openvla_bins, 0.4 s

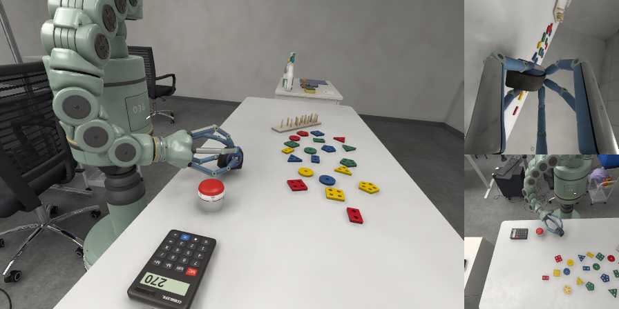R -1 -16 657, 83 -2 55, 47 -50 -72, 30, tips 0 -33 190, 20 -7 187, 6 8 183, -12 16 187, -31 -10 190. Camera 365, 4 -89 -45

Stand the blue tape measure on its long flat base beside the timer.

125 139 132 128 128 128 21 128 128 128 128 128 128 129 129 129 128 128 128 128 128 128
